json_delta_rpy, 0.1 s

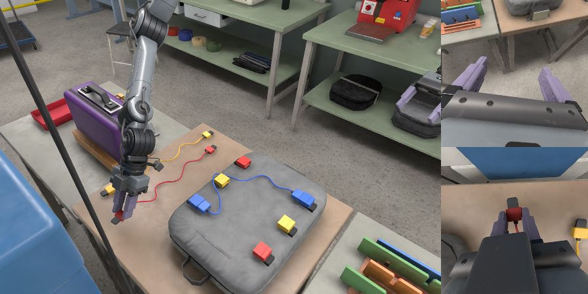R 498 -471 59, 45 -26 -86, -49 -87 0, 29. L 186 382 220, 46 -60 -66, -85 -50 -13, 94. Base. Camera 982 -167 747, -74 -5 -67, -7 100 0

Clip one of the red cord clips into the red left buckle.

{"right": {"position": {"x": 2.9, "y": 12.6, "z": 14.1}, "rotation": {"roll": -0.1, "pitch": 0.1, "yaw": 4.1}, "grip": 0.00}}
